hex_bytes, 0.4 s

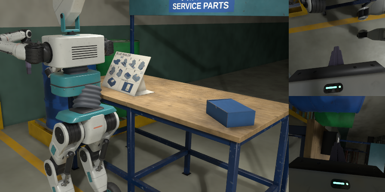R -585 458 2373, 43 19 88, 16 -98 13, 0. L -785 379 1984, 0 100 0, 70 0 -71, 0. Base. Camera 542, 0 26 96, 100 -1 0

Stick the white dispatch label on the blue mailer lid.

808842774800800800FF97F77E87FF800800800FFF800800800
